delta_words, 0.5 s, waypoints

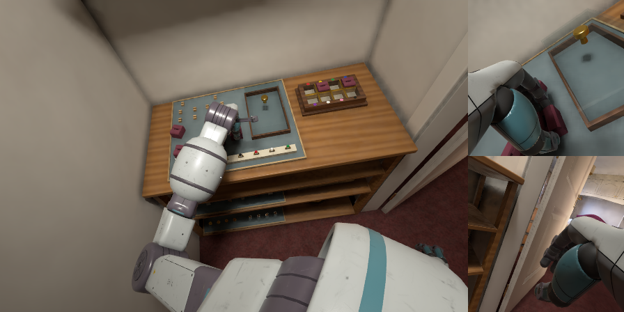R 462 980 150, 18 82 54, 57 -53 62, 30, tips 21 33 154, 30 83 155, 6 83 154. L -128 755 607, 0 100 4, 12 4 -99, 43, tips 22 -25 153, 30 -88 155, 6 -89 154. Base. Camera 1604, -15 83 53, 98 18 0

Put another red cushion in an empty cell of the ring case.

R right 0 tipaway 0t501500499i500499500m500500500 L up 22 near 1 close 18t501482496i500512497m500506498 B500500500
